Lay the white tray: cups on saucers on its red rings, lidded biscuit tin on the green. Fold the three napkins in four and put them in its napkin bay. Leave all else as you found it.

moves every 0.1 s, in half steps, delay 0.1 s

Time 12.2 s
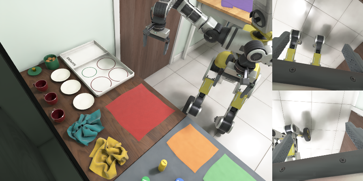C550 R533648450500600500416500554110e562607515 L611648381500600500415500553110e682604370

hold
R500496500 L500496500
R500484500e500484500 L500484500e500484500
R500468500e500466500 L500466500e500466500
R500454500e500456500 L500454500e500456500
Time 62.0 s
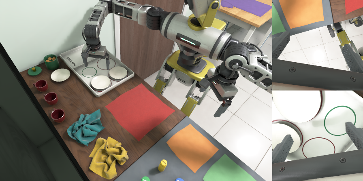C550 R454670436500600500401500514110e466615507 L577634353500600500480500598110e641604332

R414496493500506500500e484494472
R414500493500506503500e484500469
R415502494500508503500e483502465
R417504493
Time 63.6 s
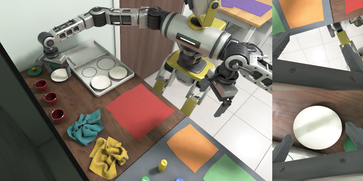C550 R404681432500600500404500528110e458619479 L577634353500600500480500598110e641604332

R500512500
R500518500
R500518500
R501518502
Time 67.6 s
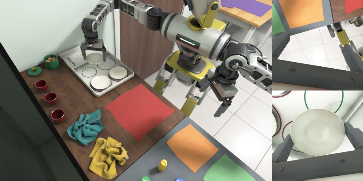C550 R452673455500600500401500510103e477614522 L577634353500600500480500598110e641604331

R550510522500496500500
R543512520500496500500
R536516518500496500500
R525520513499496498500
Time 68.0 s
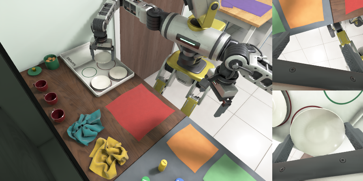C550 R462675460499600500400499506103e483613528 L577634353500600500480500598110e641604331

R513512507
hold
hold
R500500500
R500502500
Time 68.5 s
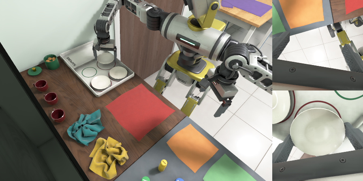C550 R465678462500600499400500505103e486613530 L577634353500600500480500598110e641604331

R500506500
R500512500
R500516500
R500518500501500502500
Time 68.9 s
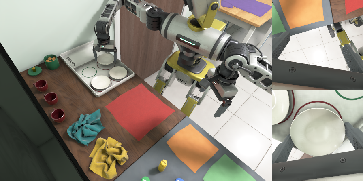C550 R465680462500600499400500505103e486612530 L577634353500600500480500598110e641604332

R500518500
R500516500
R500510500
R500506500
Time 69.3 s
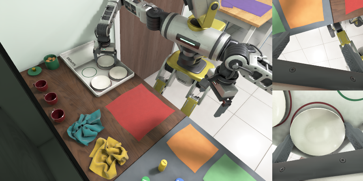C550 R465683462500600500400500505103e485612529 L577634353500600500480500598110e641604332

R500506500
R500506500
hold
hold
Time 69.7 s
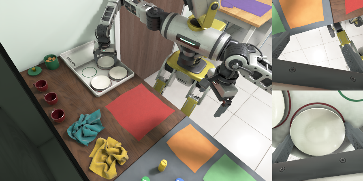C550 R465685462500600500400500505103e484612529 L577634353500600500480500598110e641604332

R500502500500500500510
hold
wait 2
R500498500
R500488500
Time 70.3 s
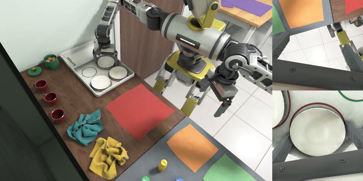C550 R465685462500600500400500505110e484612529 L577634353500600500480500598110e641604332

R500480500
R500476500
R500476500
R500486500
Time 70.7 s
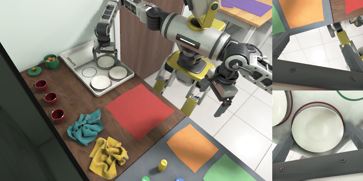C550 R465681462500600500400500505110e485612530 L577634353500600500480500598110e641604332

R500496500
hold
R500500500
R499496498500500500497
R497480492497500500500
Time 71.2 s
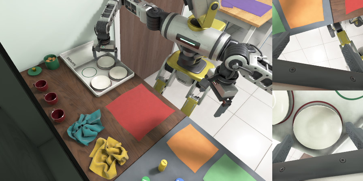C550 R465679462500600500400500505109e485612530 L577634353500600500480500598110e641604331

R492464483496502501500
R488458471496504501500
R484460459493504500496
R478464451493502500500
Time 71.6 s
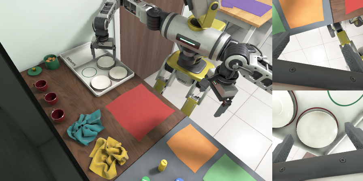C550 R463672457499600497400500507103e484613529 L577634353500600500480500598110e641604332

R475466444493502500497
R473472438493504500500
R469474433491504502500
R467476430491504502500
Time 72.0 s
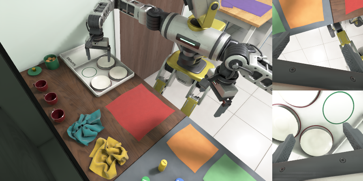C550 R457665444499600491400500509100e476614521 L577634353500600500480500598110e641604331

R465480428491504502496
R464484424491504502500
R463486422490504503497
R464486420490504503500e468496439 Le500500500
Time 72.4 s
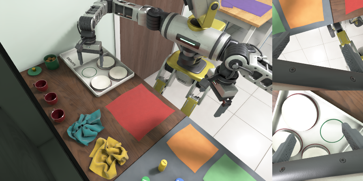C550 R450660428498599485401500512093e467615508 L577634353500600500480500598110e641604331

R464488420490504503500
R464492420490504503500
R462496421491504502496
R462496421491504502500
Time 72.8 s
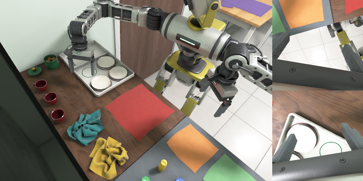C550 R442658410496597478401499515089e461615494 L577634353500600500480500598110e641604331

R464498420490504503497
R465502421490504503500
R464504424491504502497e493500435
R467508427491504502500e496498435
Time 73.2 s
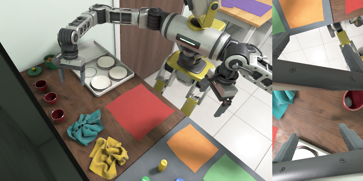C550 R434658393494596471402500518083e458616479 L577634353500600500480500598110e641604331

R467510430491504502500
R469512433492504503500
R471516436492504503496
R475520441491504502500
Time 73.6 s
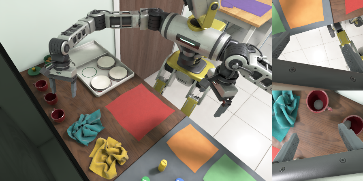C550 R427661377492594466402500521079e458617464 L577634353500600500480500598110e641604332

R477524450491504502497
R481530459494502502500
R487532467494502502500
R493522480
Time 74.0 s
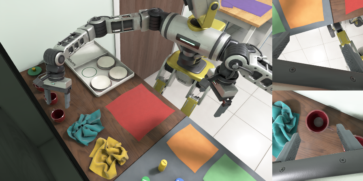C550 R423666367491592461403500523076e460619453 L577634353500600500480500598110e641604331

R498506494
hold
hold
R498510497
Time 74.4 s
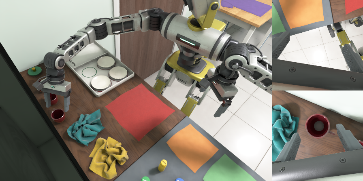C550 R422668365490591460403500524076e460621451 L577634353500600500480500598110e641604331

R498520491
R499528488
R497530487
R496532485
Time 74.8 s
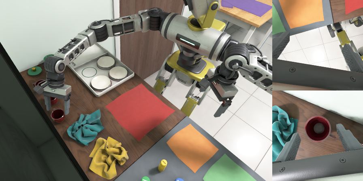C550 R422673363491591460403500524076e461623449 L577634353500600500480500598110e641604332

R498532484
R499530488
R498522491
R498512494
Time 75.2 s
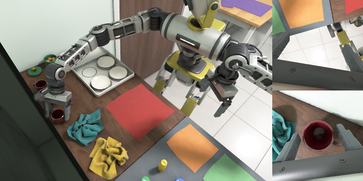C550 R421679360491591460403500524076e463626445 L577634353500600500480500598110e641604332

hold
hold
R498500501500502500496
hold
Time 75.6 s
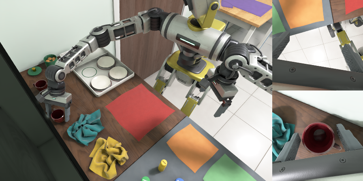C550 R421680360490591460403500524075e464626443 L577634353500600500480500598110e641604332

R500500500500500500496
hold
R500500500500500500496
hold
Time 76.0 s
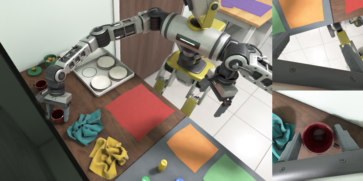C550 R421680360490591460403500524064e464626443 L577634353500600500480500598110e641604332

R500500500500500500496
hold
R500500500500500500496
hold
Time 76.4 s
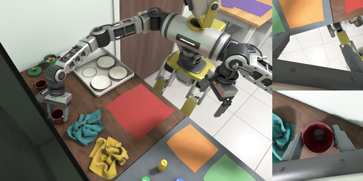C550 R421680360490591460403500524057e464626443 L577634353500600500480500598110e641604332

R500500500500500500496
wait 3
R501488502
R504476505
R504468505e492480509
R506468505500498500500e493476513
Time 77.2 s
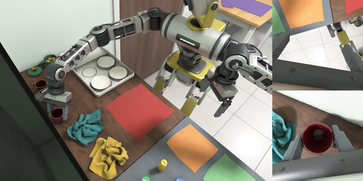C550 R422678360490591460403500524057e463625445 L577634353500600500480500598110e641604331

R515470513500494500500e488486524
R524472525500490500500e485490539
R530476535500488500500
R536480540500486500500
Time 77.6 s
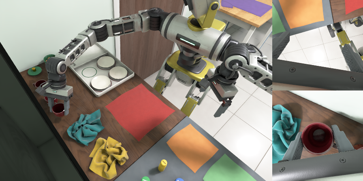C550 R425671363492591460402500520057e461622450 L577634353500600500480500598110e641604331

R541484547500484500500
R545486552502484499500
R547488555500484497500
R548492556499482498500
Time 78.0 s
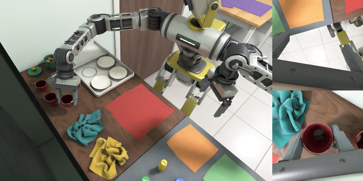C550 R433668373496591459400499509057e458621464 L577634353500600500480500598110e641604331

R549494561500480500500
R551494564502480499500
R553494563502480499500
R554496564500480500500e511488567
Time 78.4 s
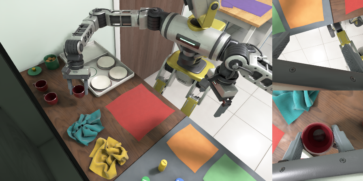C550 R444666387502591459400500495057e458621480 L577634353500600500480500598110e641604331

R555498566500480500500
R555498566500480497500
R553500565500478497500
R553502565500478500500
